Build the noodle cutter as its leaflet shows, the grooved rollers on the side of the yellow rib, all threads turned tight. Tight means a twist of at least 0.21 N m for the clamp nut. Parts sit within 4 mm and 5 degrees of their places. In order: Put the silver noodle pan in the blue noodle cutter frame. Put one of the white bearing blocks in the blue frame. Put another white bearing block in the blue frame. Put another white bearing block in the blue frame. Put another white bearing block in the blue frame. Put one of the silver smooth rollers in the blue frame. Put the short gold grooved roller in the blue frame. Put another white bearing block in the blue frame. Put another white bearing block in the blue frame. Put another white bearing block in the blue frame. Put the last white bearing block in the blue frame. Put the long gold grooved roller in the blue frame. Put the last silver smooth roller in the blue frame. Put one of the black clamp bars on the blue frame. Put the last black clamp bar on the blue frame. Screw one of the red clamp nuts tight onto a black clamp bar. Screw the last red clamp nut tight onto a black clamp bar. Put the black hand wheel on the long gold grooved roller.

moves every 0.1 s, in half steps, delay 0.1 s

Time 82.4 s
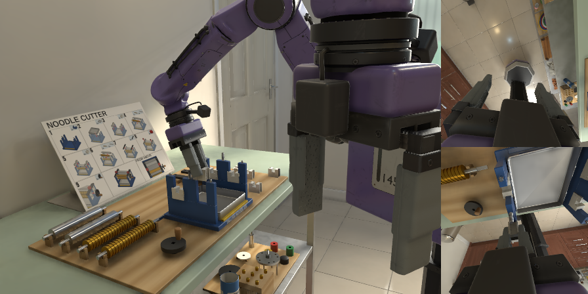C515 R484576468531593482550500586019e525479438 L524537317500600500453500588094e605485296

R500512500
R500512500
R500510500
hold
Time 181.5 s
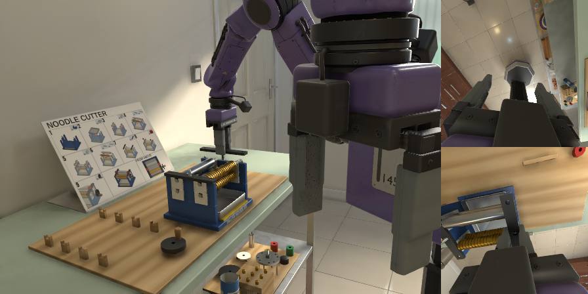C515 R498575510500600500551500586021e525478442 L524537317500600500453500588094e605485296

R502514501
R502514501
R502514501
R500514500e491506504
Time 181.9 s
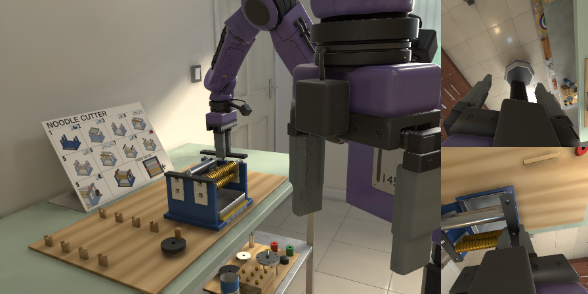C515 R498577510500600500551500586021e524479443 L524537317500600500453500588094e605485296

R500514500e491506504
R500514500e491506504
R500514500e493504504
Re494504505
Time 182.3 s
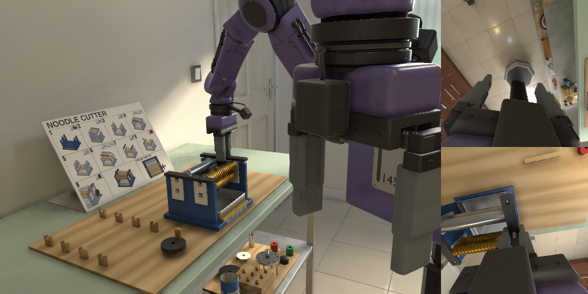C515 R498580510500600500551500586021e522480443 L524537317500600500453500588094e605485296

hold
hold
R502502501500500500521
hold
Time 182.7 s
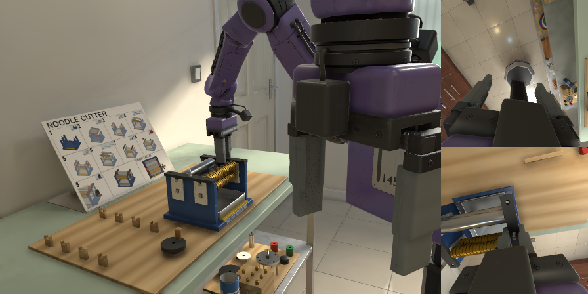C515 R498580510500600500551500586024e522480444 L524537317500600500453500588094e605485296

hold
hold
R500496500
R500476500500498500500
R499452504500494500500
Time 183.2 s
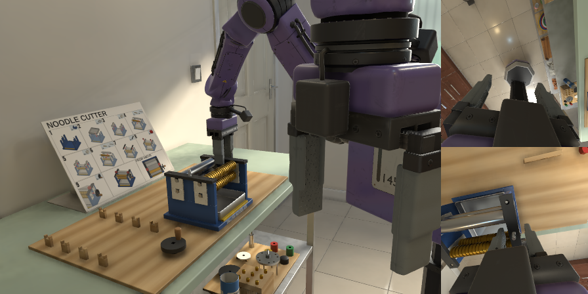C515 R498581510500600500551500586042e523480443 L524537317500600500453500588094e605485296

R499430518500478500500
R499420539500460500500e526482518
R497436576500446500500e513486558
R496464609500438500500e500496594
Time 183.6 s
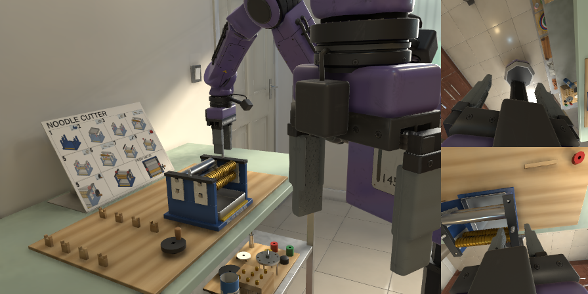C515 R498570513500600500539500592042e527477445 L524537317500600500453500588094e605485296

R493490631500436500500e489508619
R492506643500434500500e473526621
R494520644500432500500e472538625
R493534640502432501500e467552622
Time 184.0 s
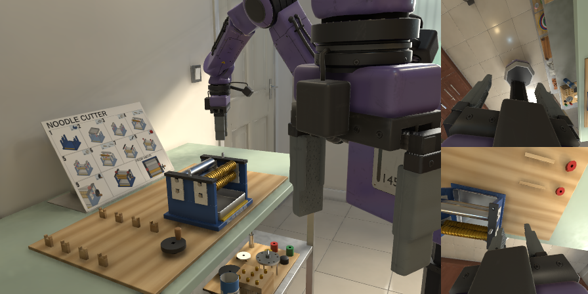C515 R497568533500600499505501600042e524479464 L524537317500600500453500588094e605485296

R493552633502432501500e470564618
R494566629502432501500e475572616
R494580623502434501500e475584609
R493588617502434501500e482592605
